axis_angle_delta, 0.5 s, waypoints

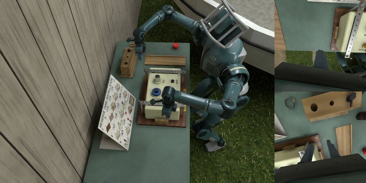R 511 -284 204, 0 0 -100, -36 -93 0, 44. L 491 331 291, 0 0 -100, -51 -86 0, 0. Base. Camera 761 1151 1593, -8 -62 -78, -97 22 -8

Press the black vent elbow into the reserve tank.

right position: 6.1 -17.2 -3.1; rotation: 0.00 0.00 -1.00 1.0
left position: 0.0 0.0 0.0; gripper: 0.0
base: 0.0 0.0 0.0
